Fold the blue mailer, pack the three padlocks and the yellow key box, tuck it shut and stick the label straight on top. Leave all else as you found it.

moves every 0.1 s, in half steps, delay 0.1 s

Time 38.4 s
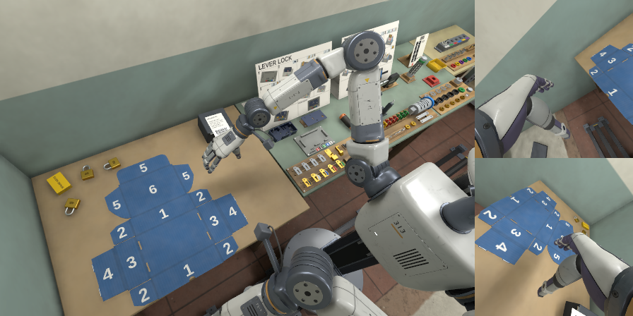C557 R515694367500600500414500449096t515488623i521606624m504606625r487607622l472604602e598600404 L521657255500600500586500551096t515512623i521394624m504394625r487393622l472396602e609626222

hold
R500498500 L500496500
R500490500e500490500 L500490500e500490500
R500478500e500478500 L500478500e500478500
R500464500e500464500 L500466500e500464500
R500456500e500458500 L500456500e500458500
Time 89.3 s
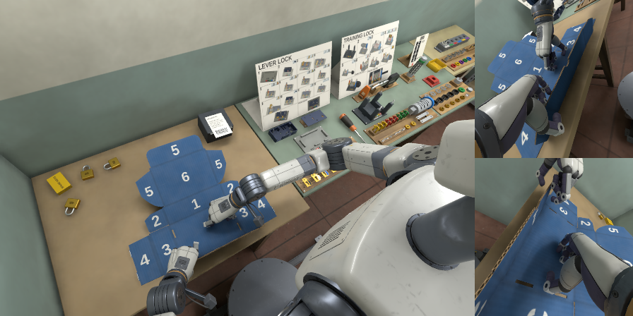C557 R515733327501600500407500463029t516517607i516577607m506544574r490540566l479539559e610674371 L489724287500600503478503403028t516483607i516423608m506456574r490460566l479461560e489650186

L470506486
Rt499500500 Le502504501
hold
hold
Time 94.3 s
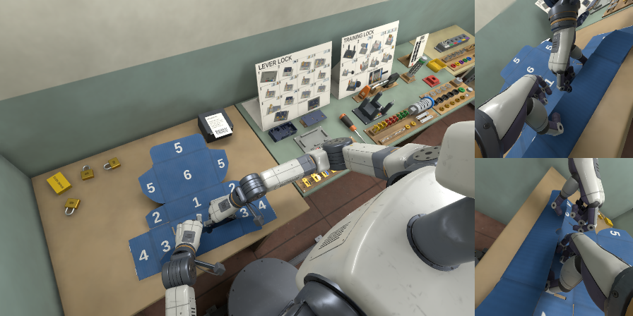C557 R515733327500600500407500463028t516517607i516577607m506544574r490540566l479539559e610674371 L495722311502597523491524403027t513481606i516423608m506456574r490460566l479461560e503672198

L522480451494502501500
L524490448496506499500t500501501
L518498455497510500500t501501500
L513506462498516499500t503501500
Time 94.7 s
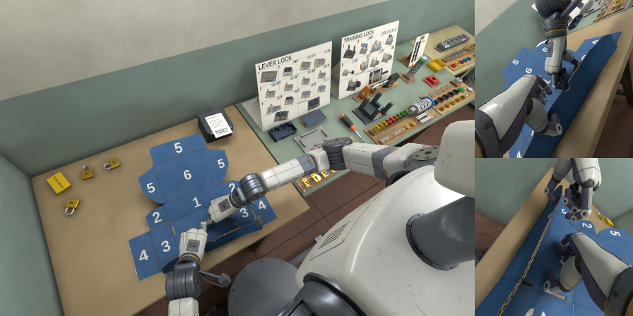C557 R515733327500600500407500463028t516517607i516577607m506544574r490540566l479539559e610674371 L500720302502598521487521403028t513482607i516423608m506456574r490460566l479461560e502665189

L505510463497518497500t503501500
L477514458490518500500t503500500e455450489
L450514457482514503500e453454498
L429514458477510507500t501500500
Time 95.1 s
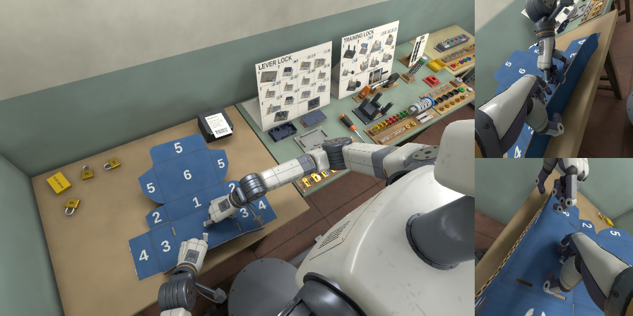C557 R515733327500600500407500463028t516517607i516577607m506544574r490540566l479539559e610674371 L496722294503599515477515404028t516483607i516423608m506456574r490460566l479461560e494656187

L422514460474508507500
Rt500498499i499507504 L428512465475506506500
L441510471479504504500
L467506484487502503500
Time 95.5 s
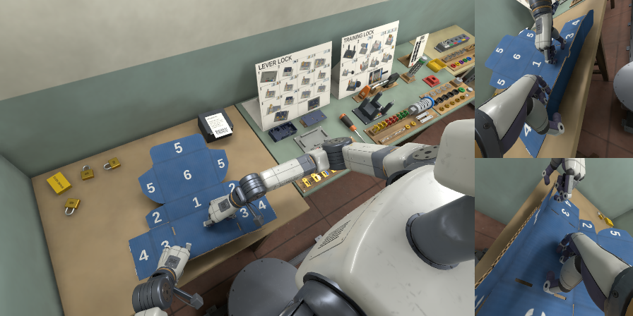C557 R515733327501600500407501463028t516517606i516577607m506544574r490540566l479539559e610674371 L483724286500600499472499404028t516483607i516423608m506456574r490460566l479461560e486650189

L484504495
L497502500
L499502502
hold
Ri499507505 L492502509500504500500
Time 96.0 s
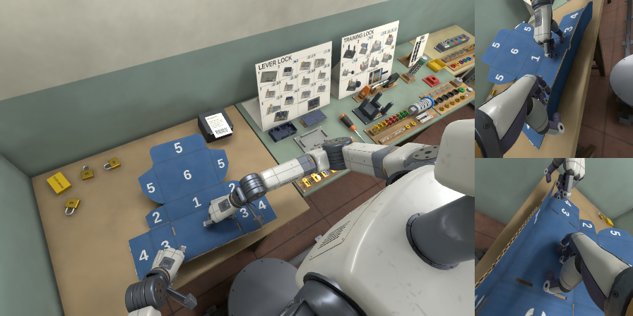C557 R515734327501600500407500463028t516517606i516577607m506544574r490540566l479539559e610674371 L481725285499600496472496404028t516483607i516423608m506456574r490460566l479461560e486649189

L482502522501514498500
L476496540504522498500
L474490554508530496500
Rt500497500 L486488566512534494500
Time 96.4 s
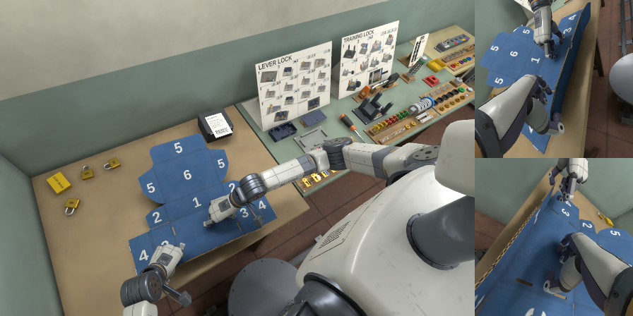C557 R515734327501600500407500463028t516517606i516577607m506544574r490540566l479539559e610674371 L478724290499600498462498407028t516483607i516423608m506456574r490460566l479461560e484654195

L499490568512538492500
L518496563509538489500
L532502556506538487500
Ri499507506 L545508546504538483500
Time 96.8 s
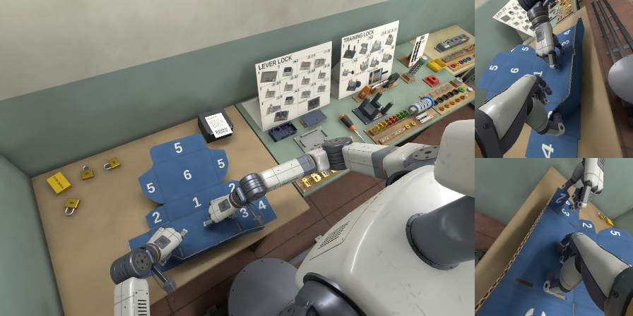C557 R515733327501600500407501463028t516517607i516577607m506544574r490540566l479539559e610674371 L481722304507600505438508422029t517484607i516423608m506456574r490460566l479461560e482662208

L556512535499538482500
L562516522497536482500t499499500
L565518509493536484500
L565520493492536488500
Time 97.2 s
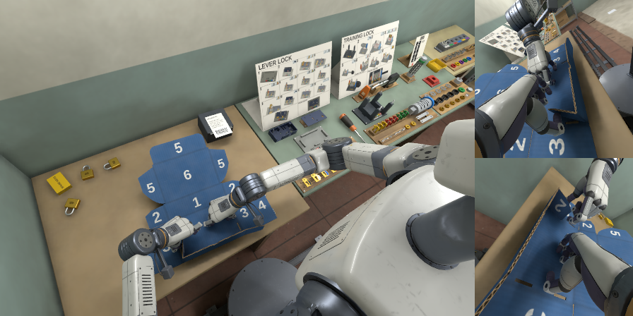C557 R515733327500600500407500463029t516517607i516576607m506544574r490540566l479539559e610674371 L493725309520598500422516440028t515483607i516423608m506456574r490460566l479461560e482668220

L565518480492534491500t500499499
L551514475494528495500t500500499
Ri499508505 L534510481497520497500
L516506490498510499500t501501500
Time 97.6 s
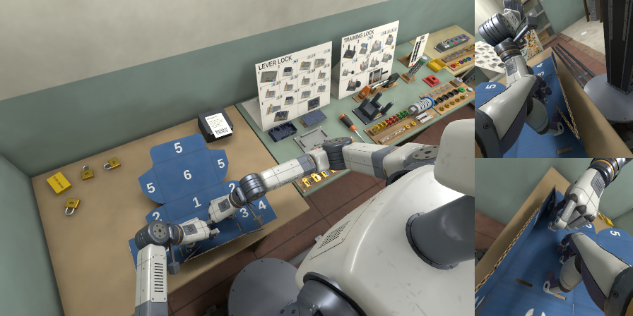C557 R515733327500600500407500463029t516517607i516576607m506544574r490540566l479539559e610674371 L504727304523597492412517456027t515482606i516423608m506456574r490460566l479461560e483670223

L505504497
hold
hold
hold
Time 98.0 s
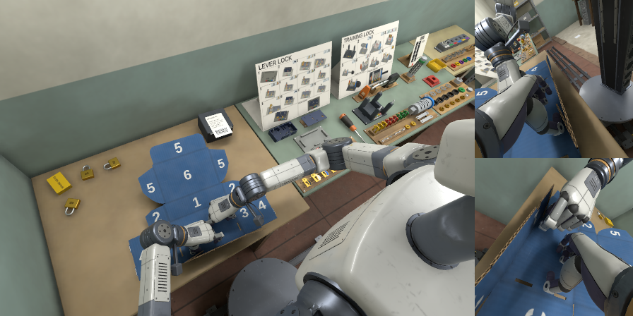C557 R515733327500600500407500463028t516517607i516577607m506544574r490540566l479539559e610674371 L505728304523597491411517457028t516483606i516423608m506456574r490460566l479461560e484670223

Rt500498500i499508505
Lt501501500
L497502500
hold
Ri499509505
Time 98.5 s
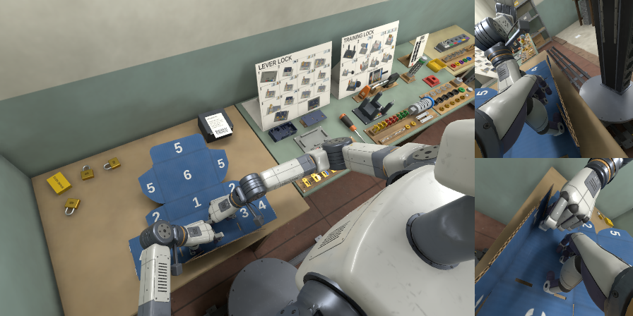C557 R515733327500600500407500463028t516517607i516577607m506544574r490540566l479539559e610674371 L505728304523597491411517457028t516483606i516423608m506456574r490460566l479461560e484670223

L488500506500496500500
L471494517502486501500
L449486525505474504500
L436476523508466506500
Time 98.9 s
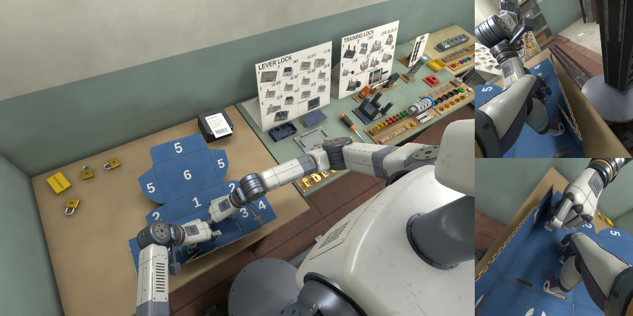C557 R515733327500600500407500463028t516517607i516577607m506544574r490540566l479539559e610674371 L500726306522597495415517450028t516483607i516423608m506456574r490460566l479461560e483670222

L428468509508462509500
L428460493507462513500
L424458490507470513500
L417456497510482510500t499500500
